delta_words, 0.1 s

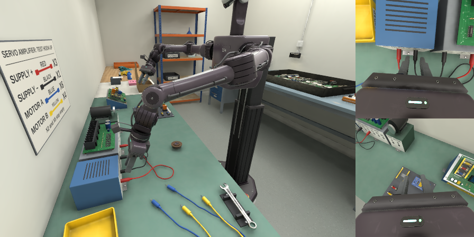R -252 280 1193, -41 74 -53, -79 0 61, 32. L -182 431 501, -38 92 -12, -29 0 96, 28. Base. Camera 505, 0 43 91, 100 0 0

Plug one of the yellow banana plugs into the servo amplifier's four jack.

R right 0 tipaway 0 L right 34 up 11 near 9 cw 8 close 3 B500500500
